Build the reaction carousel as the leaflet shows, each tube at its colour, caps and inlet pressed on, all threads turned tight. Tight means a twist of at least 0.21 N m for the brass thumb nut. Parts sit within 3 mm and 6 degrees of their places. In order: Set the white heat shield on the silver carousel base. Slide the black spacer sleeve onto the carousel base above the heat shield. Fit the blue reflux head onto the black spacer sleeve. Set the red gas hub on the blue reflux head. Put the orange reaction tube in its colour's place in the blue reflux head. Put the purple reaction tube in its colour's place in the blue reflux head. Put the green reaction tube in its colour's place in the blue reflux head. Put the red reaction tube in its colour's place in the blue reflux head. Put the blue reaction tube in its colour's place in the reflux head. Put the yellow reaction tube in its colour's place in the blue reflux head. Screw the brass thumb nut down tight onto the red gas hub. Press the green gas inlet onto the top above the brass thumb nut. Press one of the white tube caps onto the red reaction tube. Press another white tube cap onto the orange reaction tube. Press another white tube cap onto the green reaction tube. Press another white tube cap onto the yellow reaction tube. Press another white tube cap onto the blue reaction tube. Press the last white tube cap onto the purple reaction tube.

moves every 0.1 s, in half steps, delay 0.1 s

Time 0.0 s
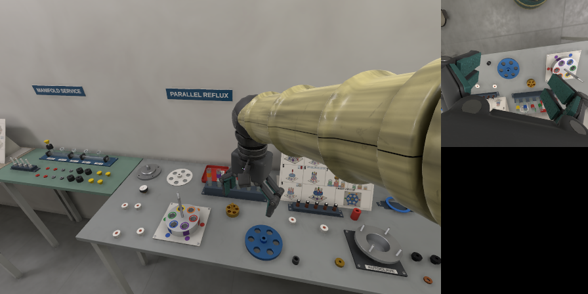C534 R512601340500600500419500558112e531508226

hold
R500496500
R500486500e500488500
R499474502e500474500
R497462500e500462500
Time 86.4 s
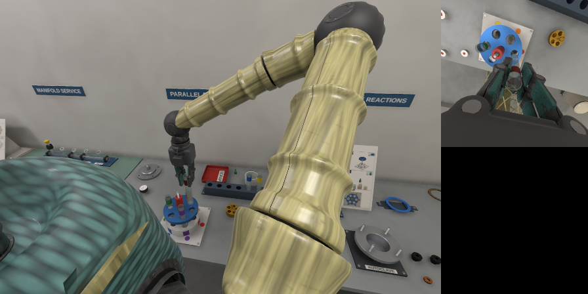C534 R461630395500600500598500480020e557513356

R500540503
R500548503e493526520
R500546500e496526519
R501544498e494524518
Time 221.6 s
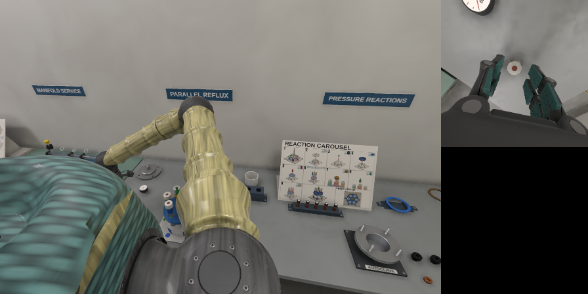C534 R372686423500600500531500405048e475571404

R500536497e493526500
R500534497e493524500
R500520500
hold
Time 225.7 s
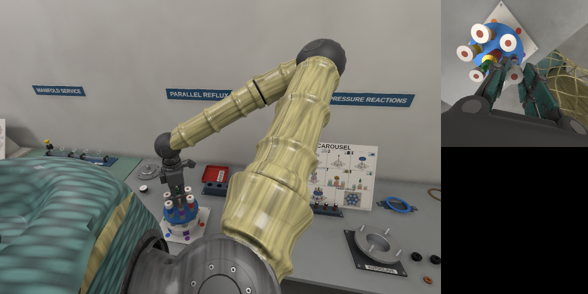C534 R453647386500600500532500405028e557532381

R500536497e492524514
R500530497e494518511
R500528500e493518510
R500526500
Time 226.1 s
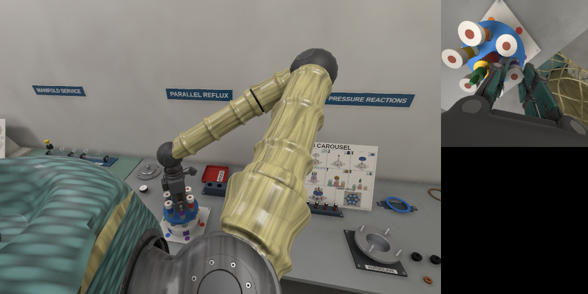C534 R453654386500600500532500405028e556535384

R502528501
R502526501
R502514501
R502500501
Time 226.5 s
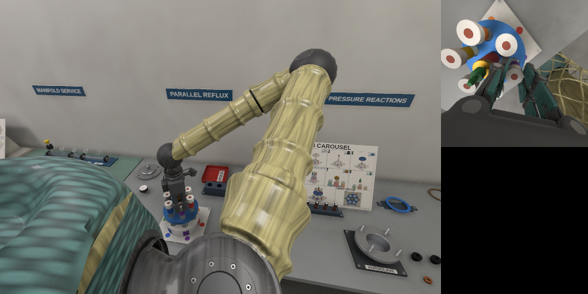C534 R453654386500600500532501405028e556535384

R502488501
R500480500e505492494
R498482499
hold
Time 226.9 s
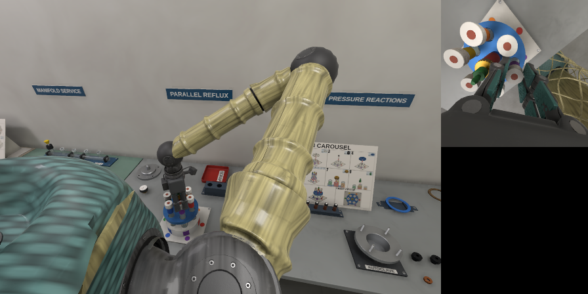C534 R453652386500600500532500405028e557534383

hold
hold
hold
R500504497
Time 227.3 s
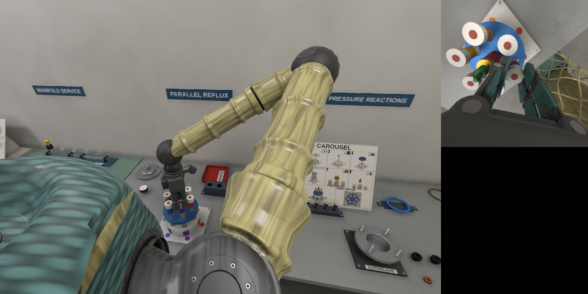C534 R453651386500600500532500405028e557533382

R500510500
R500512500
R500512500500500500510
R500508500500500500509
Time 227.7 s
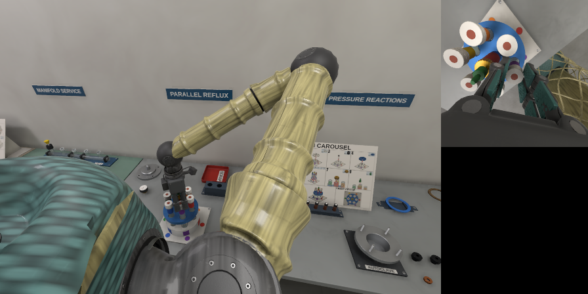C534 R453653386500600500532500405028e556535383

hold
hold
R498496499
R498480499
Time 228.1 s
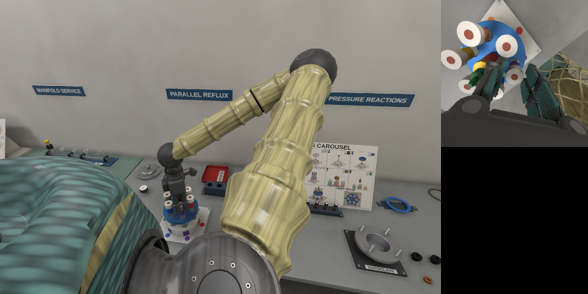C534 R453654386500600500532500405037e556535383

R500460500e508480486
R498436503e514468478
R492420507e511458476
R481414516e500456480
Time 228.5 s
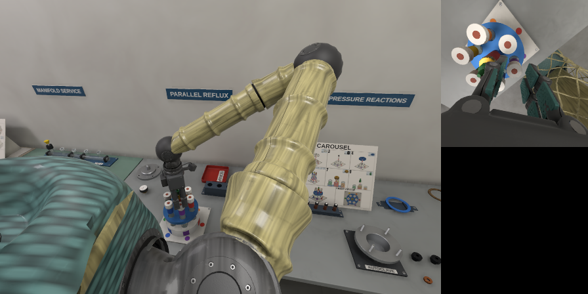C534 R453644387500600500532500405037e558528379

R468416523500500500540e487458488
R460420517498500499540e475460494
R455424504498500499540e471460496
R463440482500500500540e475466494
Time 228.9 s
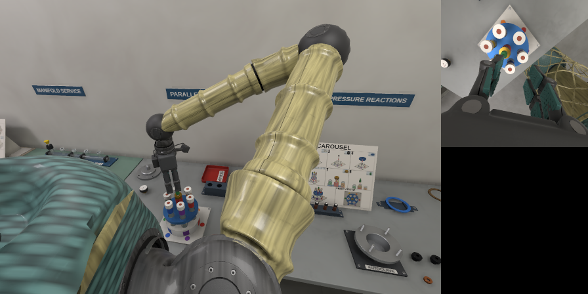C534 R446626390500600500532500405073e554519377

R475458466e484472491
R488478463e492482494
R494494471e494492498
R498502483e497498500
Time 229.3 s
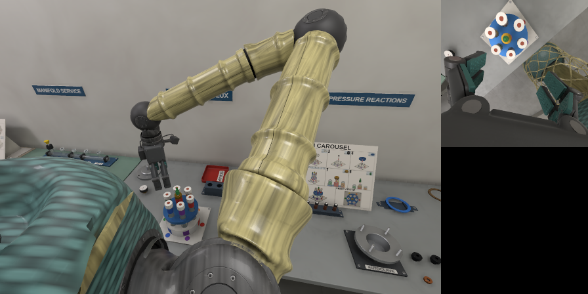C534 R441618384500600500532500405100e552514376

R499502494
hold
hold
hold
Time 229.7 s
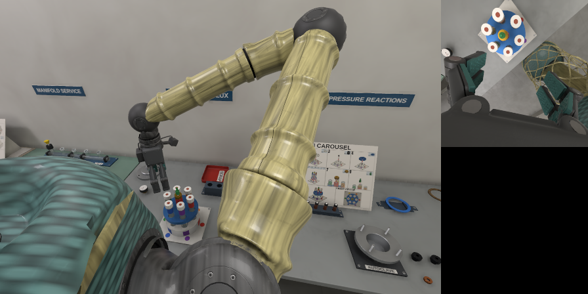C534 R441618382500600500532500405100e552514376

hold
hold
hold
hold
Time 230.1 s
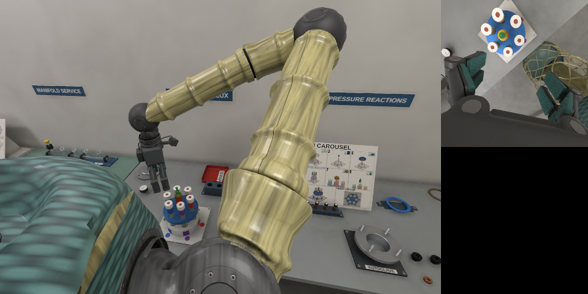C534 R441618382500600500532500405100e552514376

hold
hold
hold
hold
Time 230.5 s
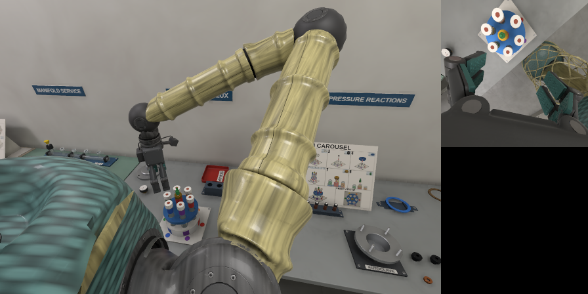C534 R441618382500600500532500405100e552514376

done
